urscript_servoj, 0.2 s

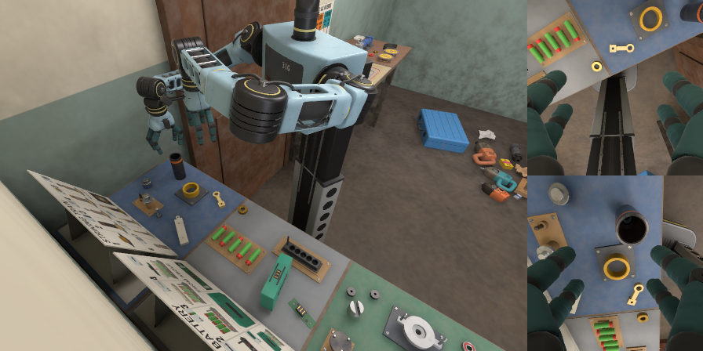R joints 39 47 -43 107 -120 103 27, 452 -237 1062, 0 1 -100, -96 -28 0, 68, tips 19 -44 132, 19 40 132, -19 41 132, -19 -41 132. L joints 103 13 -90 103 -78 90 -3, 366 -36 1221, 0 0 -100, -6 -100 0, 87, tips 19 51 131, 19 -52 131, -19 -52 131, -19 52 131. Torso joints 886. Base. Camera 537 637 1675, -36 -63 -69, -88 48 2
servoj([0.6777, 0.8167, -0.7522, 1.8697, -2.0936, 1.7932, 0.4641]) # right
rq_move(100) # right
set_thumb([0.019, -0.044, 0.132]) # right
set_index([0.019, 0.040, 0.132]) # right
set_middle([-0.019, 0.041, 0.132]) # right
set_ring([-0.019, -0.041, 0.132]) # right
servoj([1.7907, 0.2244, -1.5625, 1.8005, -1.3527, 1.5771, -0.0491]) # left
rq_move(56) # left
set_thumb([0.019, 0.051, 0.131]) # left
set_index([0.019, -0.052, 0.131]) # left
set_middle([-0.019, -0.052, 0.131]) # left
set_ring([-0.019, 0.052, 0.131]) # left
set_torso([0.886])
set_base([0.000, 0.000, 0.0000])

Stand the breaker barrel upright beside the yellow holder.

servoj([0.6487, 0.8305, -0.7416, 1.8833, -2.1114, 1.7841, 0.5584]) # right
rq_move(90) # right
set_thumb([0.019, -0.045, 0.131]) # right
set_index([0.019, 0.044, 0.131]) # right
set_middle([-0.019, 0.044, 0.131]) # right
set_ring([-0.019, -0.044, 0.131]) # right
servoj([1.7248, 0.2739, -1.6335, 1.9152, -1.4404, 1.5018, -0.0301]) # left
rq_move(72) # left
set_thumb([0.019, 0.047, 0.132]) # left
set_index([0.019, -0.047, 0.132]) # left
set_middle([-0.019, -0.047, 0.132]) # left
set_ring([-0.019, 0.047, 0.132]) # left
set_base([0.000, 0.000, -0.0002])
